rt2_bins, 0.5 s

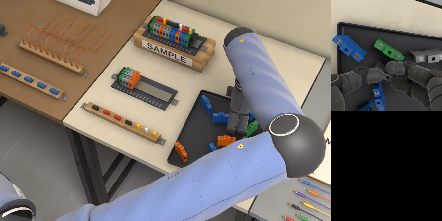R 817 -174 865, 0 -1 -100, -88 -47 1, 6, tips 0 -16 158, 15 8 158, -15 18 160. Base. Camera 27 -706 2181, 40 44 -80, 72 -69 -2

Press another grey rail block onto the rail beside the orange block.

0 127 132 161 128 128 129 255 128 129 128 128 126 128 128 126 127 128 128 128
